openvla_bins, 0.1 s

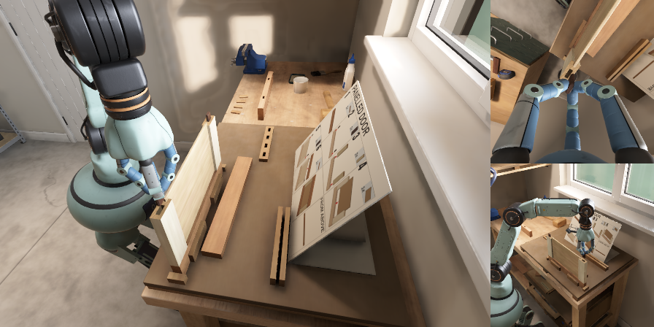R -150 41 459, 3 77 64, 99 7 -13, 5, tips 0 -14 147, 7 5 144, -8 5 145. Base. Camera 628, -5 -76 -65

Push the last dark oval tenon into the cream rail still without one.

127 129 128 128 128 128 0 128 128 128 128 128 128 128 128 128 128 128 128
